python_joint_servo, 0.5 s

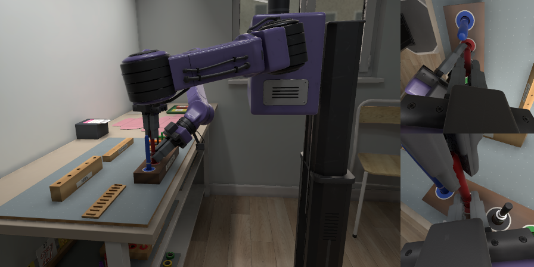R joints 85 24 56 122 -160 -67 120, 422 54 868, 64 51 -58, 62 -79 0, 14. L joints 78 33 95 110 -62 -113 -172, 429 60 944, 0 0 -100, 96 -28 0, 11. Torso joints 776. Base. Camera 158 915 1183, 13 -96 -26, -99 -13 -3
right.servo_j([1.483, 0.414, 0.979, 2.131, -2.800, -1.175, 2.102])
right.gripper.move(0.014)
left.servo_j([1.369, 0.574, 1.666, 1.928, -1.086, -1.973, -3.009])
left.gripper.move(0.011)
torso.move(0.776)
base.move(0.000, 0.000, 0.000)

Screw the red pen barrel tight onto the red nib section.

right.servo_j([1.482, 0.413, 0.978, 2.129, -2.803, -1.175, 2.103])
right.gripper.move(0.000)
left.servo_j([1.359, 0.573, 1.674, 1.926, -1.090, -1.981, -3.007])
left.gripper.move(0.021)
